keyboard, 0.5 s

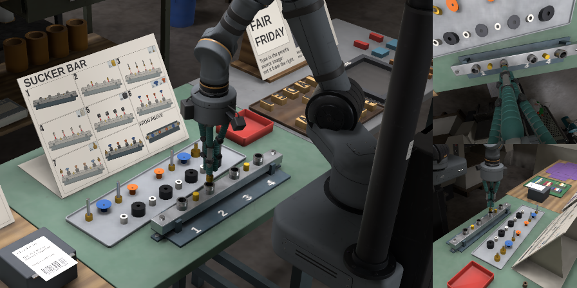R 33 928 1383, 1 100 0, 16 0 99, 6. Camera 1046, 3 53 85, 100 -5 0

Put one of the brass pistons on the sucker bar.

> f5 x6
